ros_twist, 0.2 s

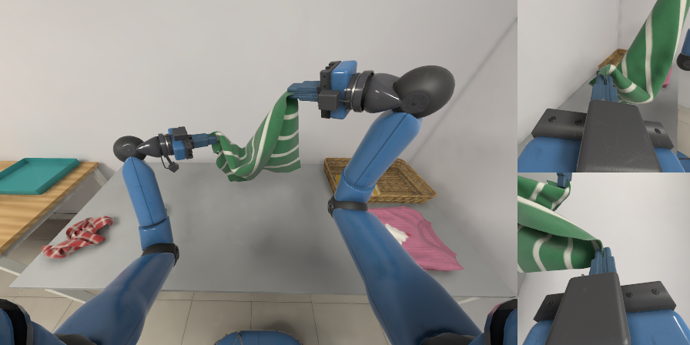R 542 -85 1472, 64 75 -17, -6 27 96, 2. L 611 153 1301, 48 -86 -14, -86 -44 -24, 3. Base. Head 0 42. Camera 114 0 1600, 74 0 -67, 0 -100 0

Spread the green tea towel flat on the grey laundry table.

right_twist: {linear: {x: 0.000, y: 0.000, z: 0.000}, angular: {x: 0.00, y: 0.00, z: 0.00}}
right_gripper: {position: 0.000}
left_twist: {linear: {x: 0.000, y: 0.000, z: 0.000}, angular: {x: 0.00, y: 0.00, z: 0.00}}
left_gripper: {position: 0.000}
cmd_vel: {linear: {x: 0.000, y: 0.000}, angular: {z: 0.00}}
head: {pan: 0.00, tilt: 0.00}
